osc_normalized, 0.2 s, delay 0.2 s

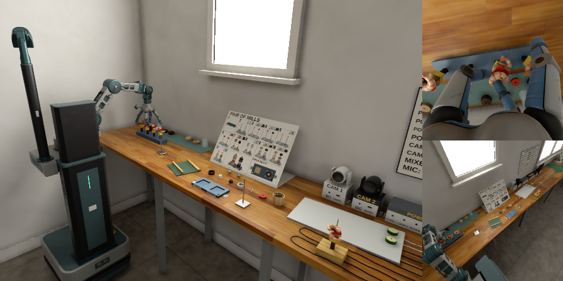R 64 -630 982, 3 -1 -100, 58 -82 3, 16, tips 0 -18 157, 102 0 154, 0 17 157, -102 0 153. Base. Camera -1713 554 1558, 64 -70 -33, -73 -68 2

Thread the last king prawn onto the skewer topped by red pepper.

[-0.001, 0.056, 0.189, 0.000, 0.000, 0.000, 0.77, 0.000, -0.007, 0.004, 0.070, 0.000, -0.049, 0.000, 0.003, 0.006, -0.076, 0.000, -0.055, 0.000, 0.000, 0.000]
